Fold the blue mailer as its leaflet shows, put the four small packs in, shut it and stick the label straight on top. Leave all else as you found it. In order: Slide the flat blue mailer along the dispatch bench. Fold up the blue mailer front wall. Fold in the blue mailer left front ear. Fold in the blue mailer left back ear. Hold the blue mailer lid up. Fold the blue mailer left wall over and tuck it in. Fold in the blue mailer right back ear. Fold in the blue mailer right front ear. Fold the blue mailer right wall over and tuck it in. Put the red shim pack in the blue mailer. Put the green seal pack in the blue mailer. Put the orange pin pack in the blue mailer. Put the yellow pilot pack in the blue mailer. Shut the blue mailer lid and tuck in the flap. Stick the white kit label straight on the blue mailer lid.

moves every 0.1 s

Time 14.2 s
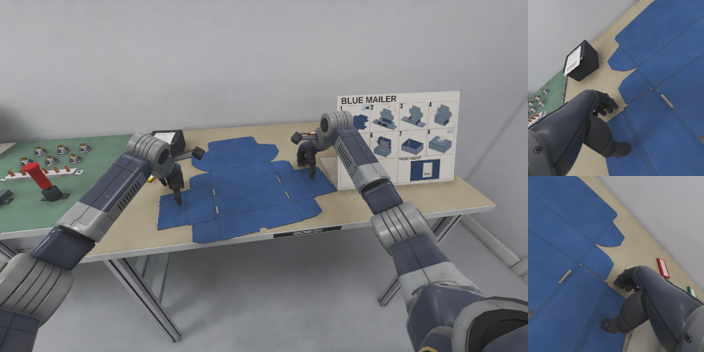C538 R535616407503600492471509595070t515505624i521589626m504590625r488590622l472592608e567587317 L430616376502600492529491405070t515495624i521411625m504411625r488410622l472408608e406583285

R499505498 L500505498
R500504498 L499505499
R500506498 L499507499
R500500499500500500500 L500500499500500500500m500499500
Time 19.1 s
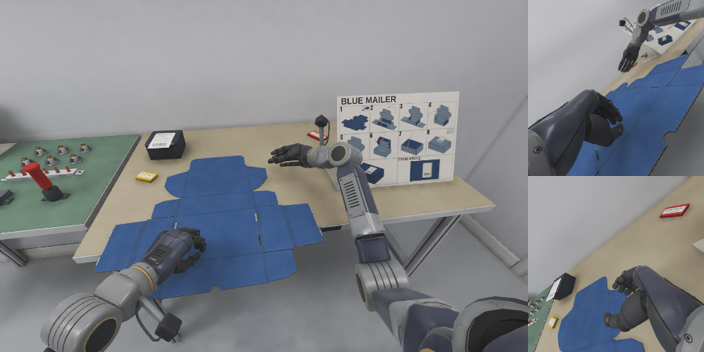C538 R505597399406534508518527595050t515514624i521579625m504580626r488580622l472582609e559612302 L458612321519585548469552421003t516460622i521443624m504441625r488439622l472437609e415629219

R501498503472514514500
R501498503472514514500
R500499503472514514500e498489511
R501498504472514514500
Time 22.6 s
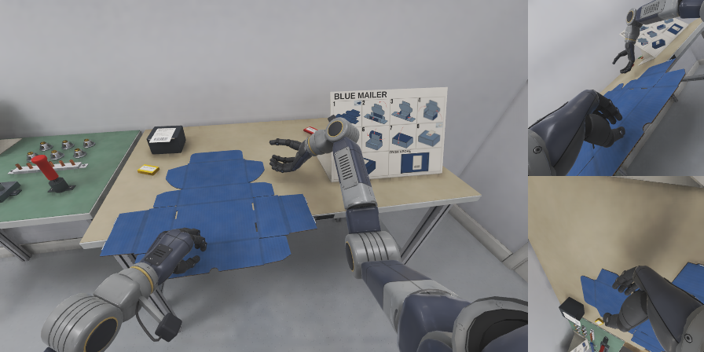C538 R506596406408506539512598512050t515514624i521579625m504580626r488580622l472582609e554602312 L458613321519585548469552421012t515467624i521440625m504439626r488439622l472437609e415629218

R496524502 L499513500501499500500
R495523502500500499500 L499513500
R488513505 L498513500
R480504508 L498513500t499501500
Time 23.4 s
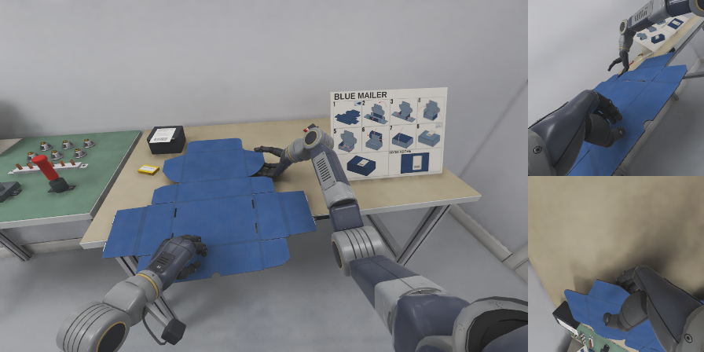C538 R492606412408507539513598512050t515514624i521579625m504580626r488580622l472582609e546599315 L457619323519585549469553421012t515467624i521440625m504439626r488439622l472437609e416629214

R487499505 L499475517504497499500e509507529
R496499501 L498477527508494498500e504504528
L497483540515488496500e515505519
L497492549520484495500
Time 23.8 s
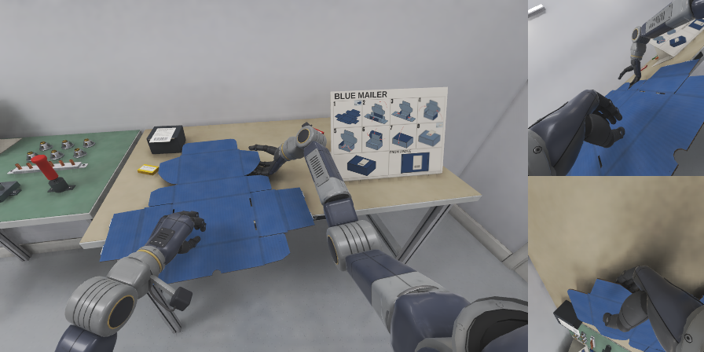C538 R488605414408507539513598512050t515514624i521579625m504580626r488580622l472582609e545597316 L456609335516578561479563425012t515467624i521440625m504439626r488439622l472437609e421631225

Ri499500500 L499504542518487496500
L500512529512492498500
L499515516507495499500
L499516507
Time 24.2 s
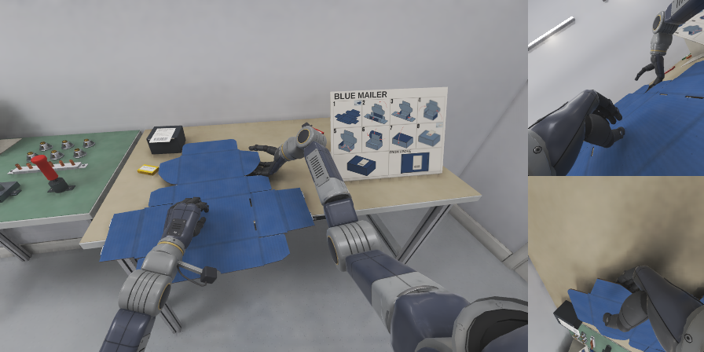C538 R488606414408507539513598512051t515514624i520580625m504580626r488580622l472582609e544598315 L455612350510566575491576435012t515467624i521440625m504439626r488439622l472437609e429633227

L499515503
R500498498502499500500 L499515502t500501500
R500495495510493500500i501499500 L499512502
R500491492518487501500 Lt500509503
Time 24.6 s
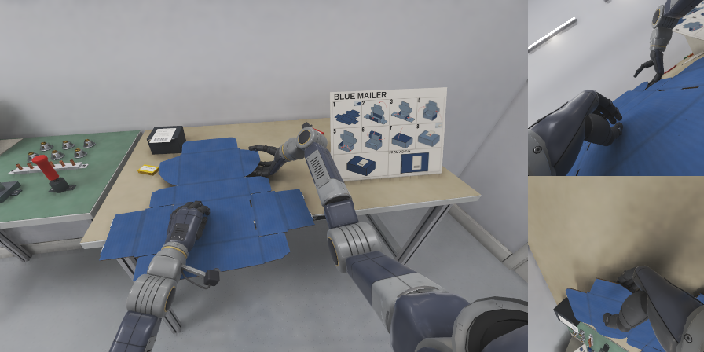C538 R488605413407505535512597519051t515514624i521580625m504580626r488580622l472582609e545599315 L455617352509563577492577437003t516458621i521440625m504439626r488439622l472437609e431633226

R500489491522484501500m500499499 Lt499513504
R499489490523484500500 L500507501t499515505
R499487489522483500500m500499500 Lt499517505
R500487489521481500500 Lt499519505
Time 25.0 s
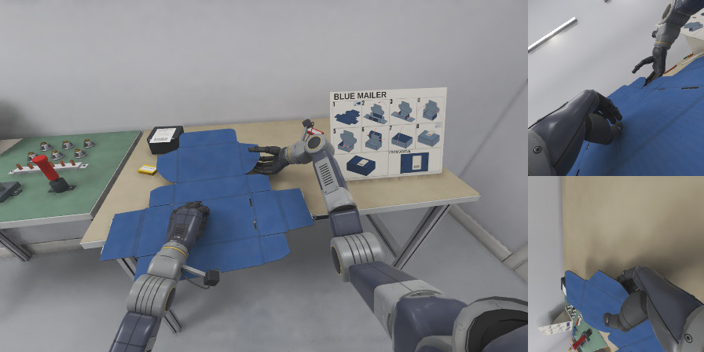C538 R488599408401496511503585552051t515514624i522581625m504579625r488580622l472582609e547603313 L455617352509563577492577437002t516456622i521440625m504439626r488439622l472437609e431634226

R501486490520479499500i499497500 Lt499522505
R501486490518478497500i499496500 Lt499524505
R502484488517478496500 Lt498526505
R502483486517478496500i500495500 Lt498528505
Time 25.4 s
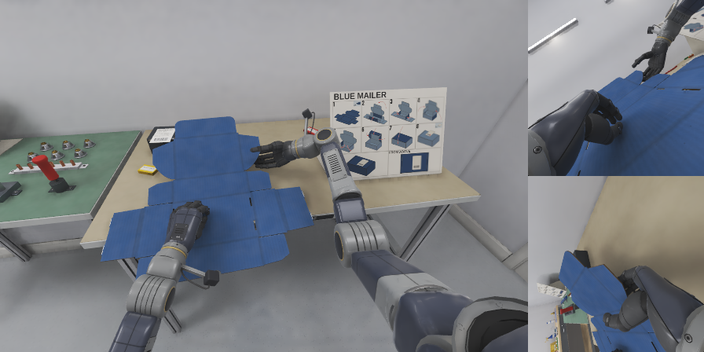C538 R489594403402500483487570570051t515514624i521582626m504579625r488580622l472582609e548595317 L455616352509563577492578438002t516457622i521440625m504439626r488439622l472437609e431633226

R502481480519481494500i500494500 Lt498530505
R503479474522485492500i500493499 Lt498532505
R504479467524490491500e512518490 Lt498533505
R504479462525494492500e514526484 Lt498535504
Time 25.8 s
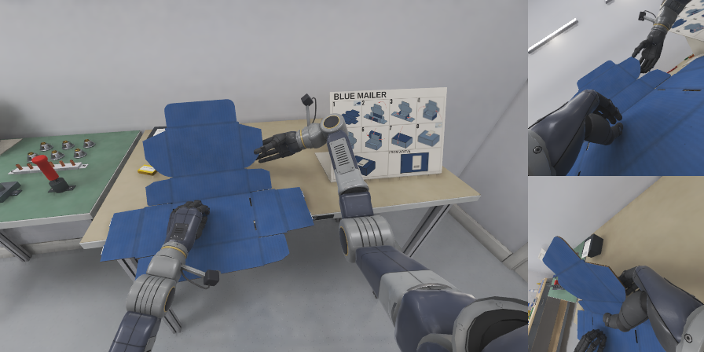C538 R491586393410519461474548584051t515514624i521580625m504579625r488580622l472582609e551596317 L455616352509563577492578438004t516458622i521440625m504439626r488439622l472437609e431634226

R505484458524498495500i500495500 Lt498536504
R505489456522501499500 Lt498537503
R504495454520503502500i500496500 Lt498538503
R505499453519505504500i500497500 Lt498537503
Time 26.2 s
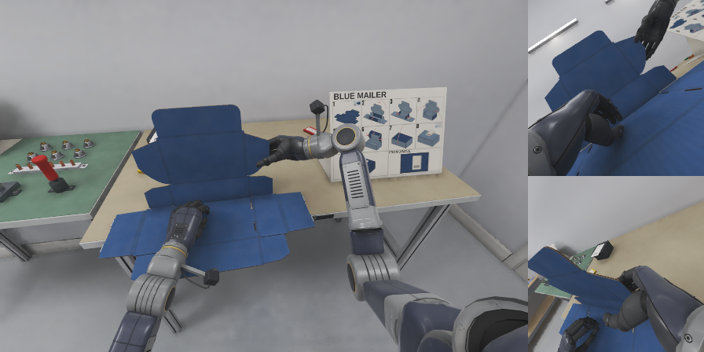C538 R493582372411538473476514596049t515514624i521577625m504579626r488580622l472582609e555612304 L455616352509562578492578438009t516463623i521440625m504439626r488439622l472437609e431633226

R505504454517505506500i500498500
R505507455515504508500i500499500 L499511501t498535502
R504511457514502508500i500501500
R504513461513502507500i500503500r500498500
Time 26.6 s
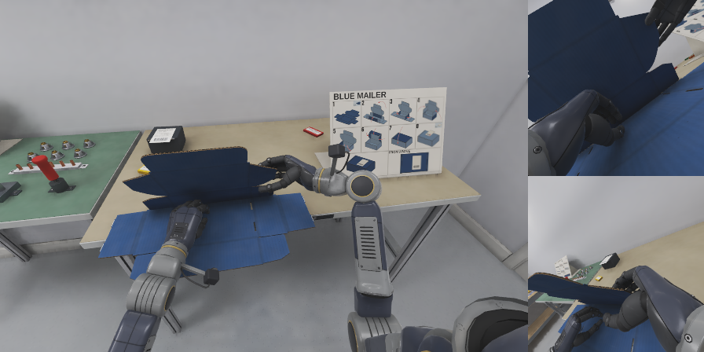C538 R496585353406533488484488598048t515514624i521576625m504579626r487582622l472583609e552629280 L455615352509563577493578438010t516464624i521440625m504439626r488439622l472437609e431633226

R502509477508501504500i500504500r500497500l500499500 Lt498534502
R500503492l500498500
hold
Rr500498499 Lt497533502
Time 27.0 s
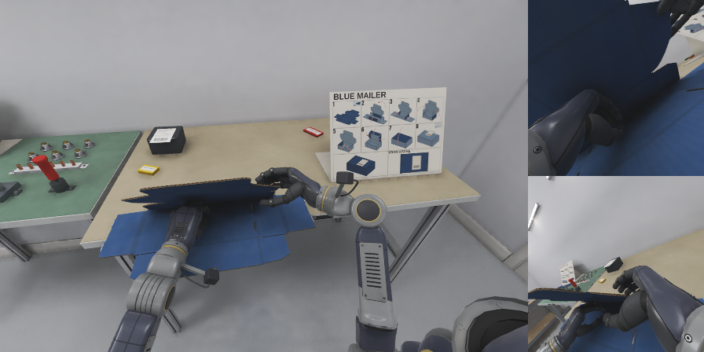C538 R496587348405530492485480597050t515514624i521579625m504579626r487580622l472582609e550632270 L455615352509563577493578438010t516464624i521440625m504439626r488439622l472437609e431633226

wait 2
R499500500l501499500
R498500500 Lt496532502
hold
Rr500500501l500499500
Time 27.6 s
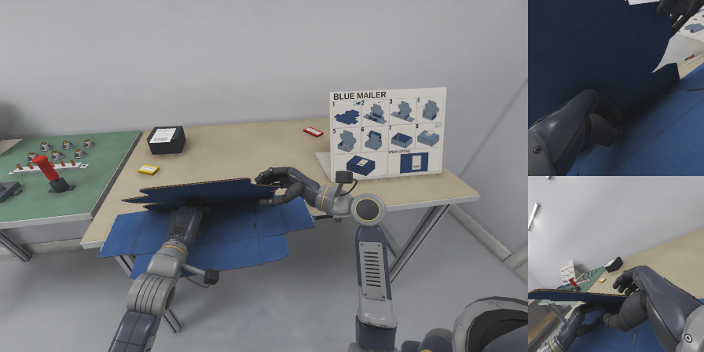C538 R496587348405530491485480597050t515514624i521579625m504579626r487579621l473582609e550632271 L455615352509563577493578438010t516464624i521440625m504439626r488439622l472437609e431633226

hold
Lt496531502
R498496511496499498500 L499511502t497540500i500490501m500491500r500491500l500491500
R496488531489498495500 L499510503t498548497i500482500m500484499r500484500l499484500
R498486549484496492500l499499500 L499509503t499554495i500480500m500479500r500479500l501480500
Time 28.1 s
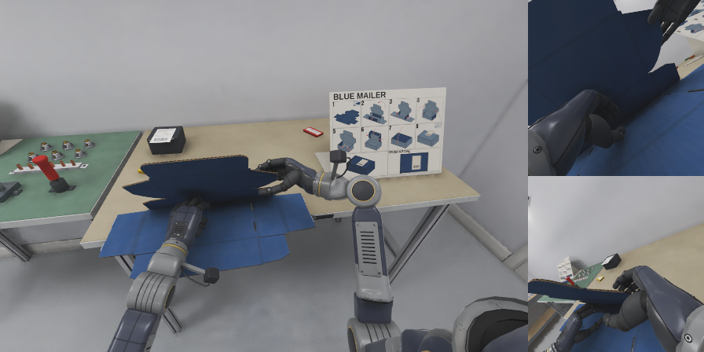C538 R495585354406533487483488598050t515514624i521579625m504579626r488579622l473581609e552628281 L455615353509562578493578438020t516467623i521432626m504432625r487431622l472430609e430633227

R504488558481495490500r500500499l499500500 L500510503t499552496i500484500l500484500
R517491557481495491500 L500511502t498550495m500491500r500491500l501491500
R531494550483497494500r500500499l500501500e519452546 L500512502t498546495i500496500
R537498536488496494500 L500512502t495544495
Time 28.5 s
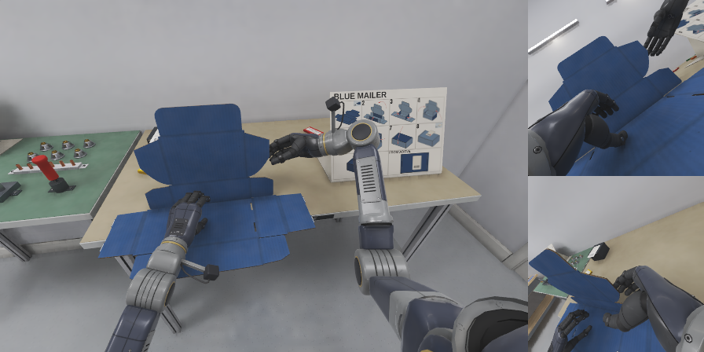C538 R505581379413538469475521595050t515514624i521580625m504579626r487579621l472581609e558608307 L455613353509562578493578438045t517476625i521416626m504416625r487416622l472413610e429633228

R535503516495491491500r500501500 L500513502t500541495m500499500
R522505496506487489500 L500512503t499537496
R504504479517484488500 L500512503t503534496
R492504470523481488500 L500512503t503531497
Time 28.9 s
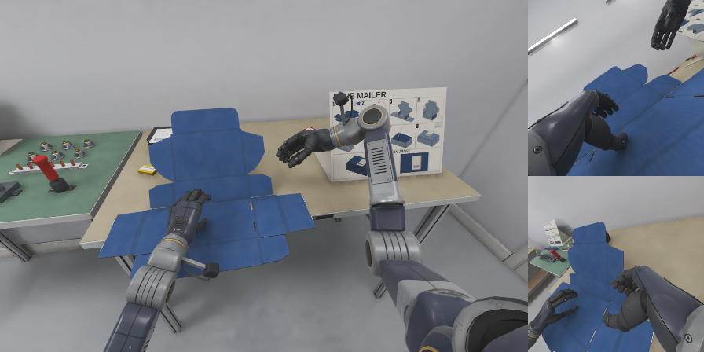C538 R512584375429557459458513590050t515514624i521580625m504579626r487580621l473582609e563599312 L455613354509563577492578438049t516479623i521416625m504416625r487416622l473413610e428633230

R487506468524480489500 L499511503t505528497
R484508473523479489500 L500510503t504525498
R480509479522478489500 L501509503t502522498
R475510484520477489500 L502502503
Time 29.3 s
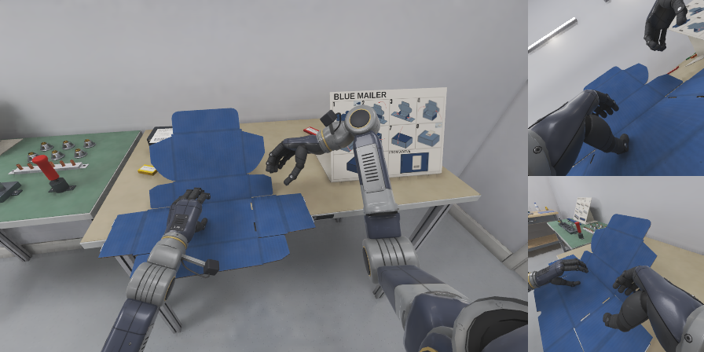C538 R506588364454581464431493572050t515514624i521580625m504579626r487580621l473582609e562602311 L455612355509564576492577437053t518483622i521416625m504416625r487416622l473413610e427632232

R471511488519476489500 L502488503t500520499
R468511491519475489500 L503478490500501500500
R466512493519475489500 L505476468501502501500t499507500
R471511494517479491500 L505482459502503504500t497493502
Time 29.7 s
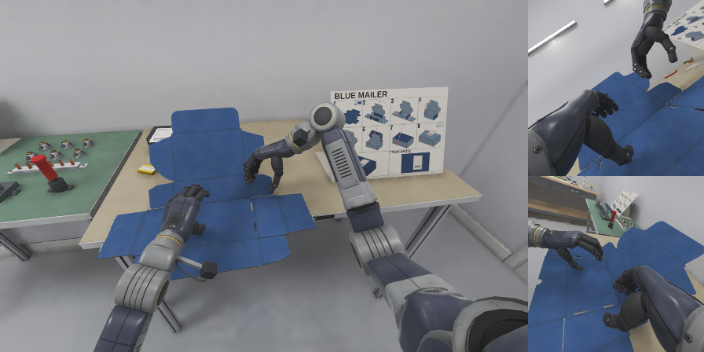C538 R493594361480595476408491539050t515514624i521580625m504579626r487580621l473582609e557599314 L457604347510564576490577437070t518501621i521416625m504416625r487416622l473413610e427632230

R480508496511486494500 L503489467503505506500t497490503
R486507498507490496500 L502494476504507507500t498491502e532504477
R488508500506491496500 L501495479504508507500t499495501
R488507499506492496500 L501493479504508507500e555499486
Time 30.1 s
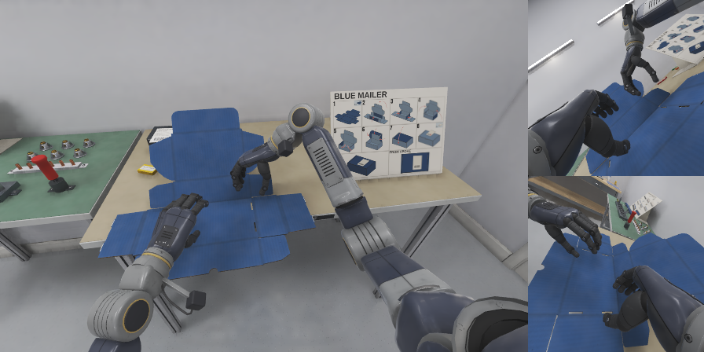C538 R487598361491598485403494523050t515514624i521580625m504579626r487580621l473582609e553596316 L457601337511561579476578443061t515491624i521416625m504416625r487416622l473413610e444634219

R488506498507492497500 L502492478505507508500e545495490
R484511498508490496500 L502495471506511512500e536494488
R478520498509487494500 L501495461508516517500
R478524499509488494500 L500496455511519521500
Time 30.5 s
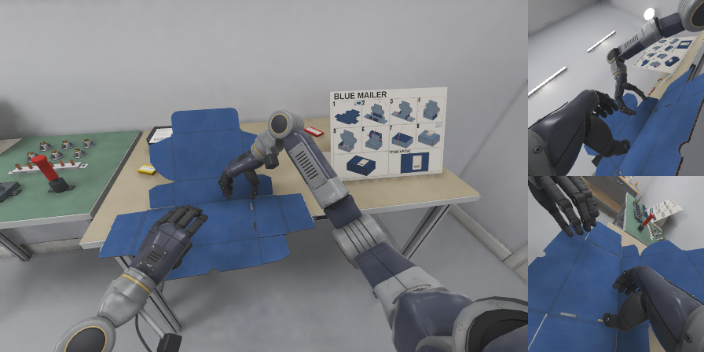C538 R479605361500600497400500506050t515514624i521580625m504579626r487580621l473582609e549595317 L458598323515554583451576459060t515491624i521416625m504416625r487416622l473413610e462631214

R487523499505493497500e497504498 L500499451512522523500
R496520499 L501508452511521522500
R500518499 L501527461509517518500
R500517499 L500543473505512512500e526488496
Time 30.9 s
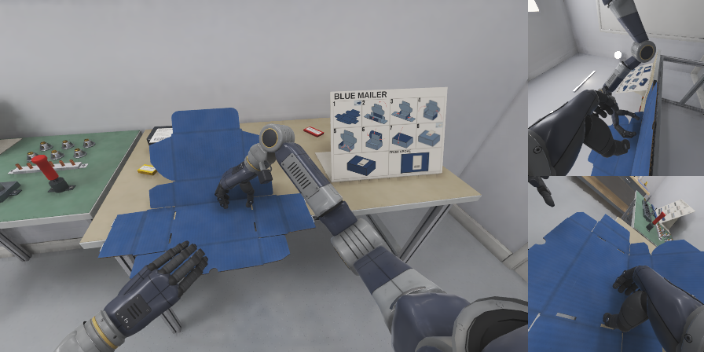C538 R477614362501600499400501502050t515514624i521580625m504579626r487580621l473582609e548598316 L459605304523545586423562488060t515491624i521416625m504416625r487416622l473413610e471628211

R501517499501500500500 L499549489502506506500e520490497
R501515499 L499542500e509495498
R500508499 L500523502
Rm500501500
